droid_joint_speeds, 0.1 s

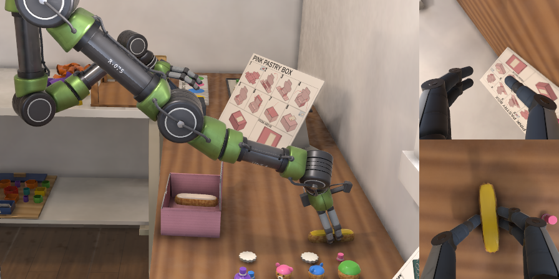R joints 16 41 34 46 -66 61, 744 -334 882, 35 -7 -94, -20 -98 0, 26, tips 0 -21 145, 12 21 147, -12 22 147. L joints 12 -7 129 0 -82 -65, 561 240 1110, 81 -42 -41, 1 71 -70, 53, tips 0 36 145, 12 -35 147, -12 -35 147. Torso joints 737. Base. Camera -76 -1609 1690, 33 87 -36, 94 -34 3

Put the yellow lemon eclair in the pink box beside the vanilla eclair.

[0.00, -0.15, 0.47, -0.10, -0.22, 0.25, 0.91, 0.000, 0.000, 0.000, 0.000, 0.000, 0.000, 0.000, 0.000, 0.000, 0.00, 0.00, 0.00, 0.00, 0.00, 0.00, 0.57, 0.000, 0.000, 0.000, 0.000, 0.000, 0.000, 0.000, 0.000, 0.000, 0.000, 0.000, 0.000, 0.00]
